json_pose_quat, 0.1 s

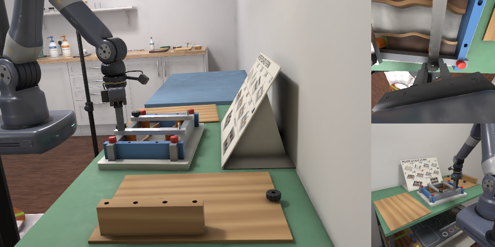R 415 -91 98, -1 0 -100, 31 -95 -1, 29. Base. Camera 723 -1046 379, -11 95 -28, 99 9 -7
{"arm": {"position": [0.415, -0.091, 0.098], "rotation": [0.002, -0.987, -0.159, 0.003], "gripper": 0.029}, "base": [0.000, 0.000, 0.000]}

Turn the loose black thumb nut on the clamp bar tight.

{"arm": {"rotation": [0.003, -0.998, -0.059, 0.003], "gripper": 0.019}}
